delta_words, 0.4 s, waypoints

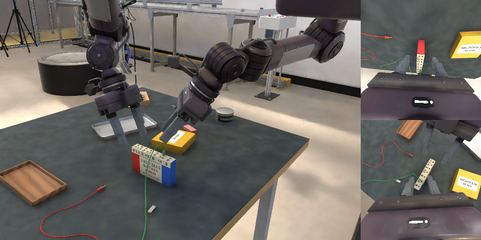R -26 307 612, -59 81 1, 2 0 100, 34. L -114 342 664, 34 91 -25, 58 0 81, 59. Base. Camera 439, 1 41 91, 100 -2 0

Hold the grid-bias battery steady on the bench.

R right 0 L right 3 down 14 near 3 B500500500
